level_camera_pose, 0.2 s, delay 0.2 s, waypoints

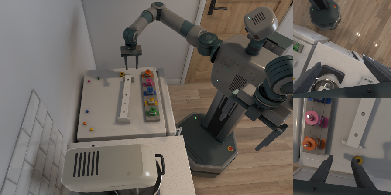R -68 997 1021, 0 100 0, -99 0 -13, 56. L 323 589 324, 0 100 0, 64 0 -77, 128. Base. Camera 1940, 3 79 61, 100 -3 0
R483749505500600500401500487056 L581647331500600500564500423128 B500500500

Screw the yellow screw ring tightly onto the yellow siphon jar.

R476752507500600500422500437056 B500499501
